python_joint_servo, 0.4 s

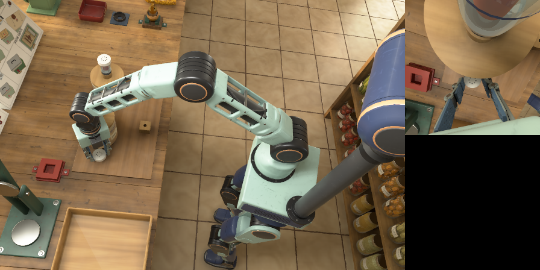R joints -10 49 1 81 -1 50 56, 604 110 63, 0 0 -100, -70 -71 0, 45. Torso joints 438. Base. Camera 235 551 1147, 4 -51 -86, -95 -28 12
arm.servo_j([-0.182, 0.859, 0.013, 1.412, -0.019, 0.871, 0.982])
arm.gripper.move(0.045)
torso.move(0.438)
base.move(0.000, 0.000, 0.000)

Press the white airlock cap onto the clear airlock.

arm.servo_j([-0.167, 0.723, 0.038, 1.364, -0.034, 1.059, 0.991])
arm.gripper.move(0.035)
